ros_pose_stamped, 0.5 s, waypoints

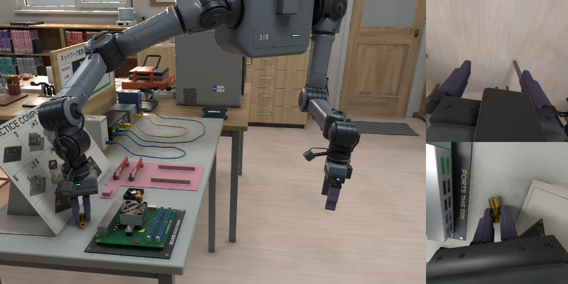R 168 -701 802, 0 0 -100, -21 -98 0, 16. L 389 -17 779, 1 -12 -99, 77 -63 9, 94. Base. Camera 1086 -823 1360, -81 46 -37, 49 87 1
right_pose: {position: {x: 0.1682, y: -0.7006, z: 0.8019}, orientation: {x: -0.994, y: 0.106, z: -0.001, w: 0.001}}
right_gripper: {position: 0.0164}
left_pose: {position: {x: 0.3895, y: -0.0170, z: 0.7791}, orientation: {x: 0.904, y: 0.424, z: -0.022, w: 0.058}}
left_gripper: {position: 0.0940}
base: {forward: 0.0000, left: 0.0000, turn_left: 0.000}

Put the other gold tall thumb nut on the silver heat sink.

right_pose: {position: {x: 0.1684, y: -0.6944, z: 0.7992}, orientation: {x: -0.958, y: 0.286, z: -0.001, w: 0.000}}
right_gripper: {position: 0.0004}
left_pose: {position: {x: 0.3895, y: -0.0172, z: 0.7791}, orientation: {x: 0.904, y: 0.424, z: -0.022, w: 0.058}}
base: {forward: 0.0001, left: -0.0001, turn_left: 0.000}
